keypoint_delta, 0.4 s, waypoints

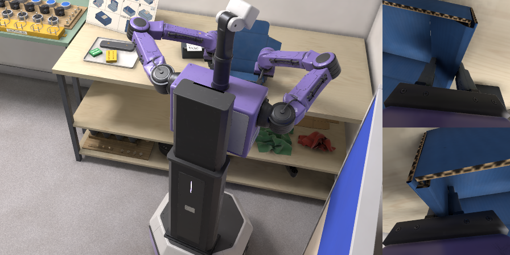R 408 1318 1670, 8 91 40, -98 0 20, 14. L 179 1284 1709, 21 93 29, -96 14 24, 44. Base. Camera 2081, 3 71 71, 100 -4 0

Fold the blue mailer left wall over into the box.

R499505500496499502505498500 L519527491460482526454506535 B500500500
